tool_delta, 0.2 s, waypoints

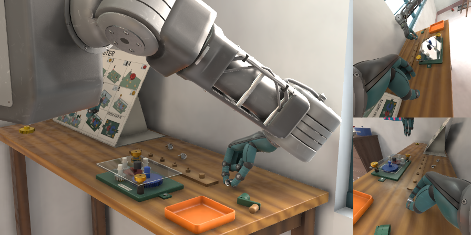R 127 453 1182, -39 87 -31, -63 0 78, 3, tips 16 34 124, 16 60 125, 7 44 65, -10 42 57. L -263 336 1401, 0 100 0, -97 0 24, 38, tips 15 -20 124, 24 -73 125, 6 -73 125, -10 -41 66. Base. Camera 1278, 0 24 97, 100 1 0

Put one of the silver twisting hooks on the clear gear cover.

R516519496498483497497t501509497i501491498m500500498r500500499 L500500500500500500499t500499500i500500500m500499501r500500500 B500500500
